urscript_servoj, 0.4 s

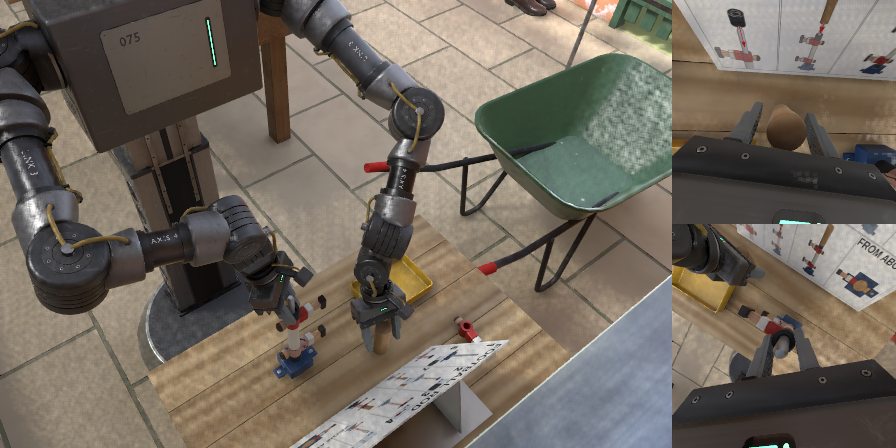R joints 78 11 -99 99 -64 -27 -53, 498 -3 221, 24 24 -94, 71 -70 0, 29. L joints 66 19 -113 71 -38 -25 -52, 585 172 53, 33 -6 -94, -16 -99 0, 59. Torso joints 857. Base. Camera 996 -277 1169, -51 38 -77, 58 81 2
servoj([1.3526, 0.1916, -1.7347, 1.7306, -1.1227, -0.4645, -0.9226]) # right
rq_move(188) # right
servoj([1.1534, 0.3349, -1.9690, 1.2396, -0.6699, -0.4303, -0.9001]) # left
rq_move(119) # left
set_torso([0.857])
set_base([0.000, 0.000, 0.0000])

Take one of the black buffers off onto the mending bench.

servoj([1.3586, 0.1912, -1.7311, 1.7343, -1.1295, -0.4597, -0.9162]) # right
rq_move(255) # right
servoj([1.1594, 0.3416, -1.9661, 1.2585, -0.6786, -0.4378, -0.8923]) # left
rq_move(106) # left
set_base([0.000, 0.000, -0.0002])
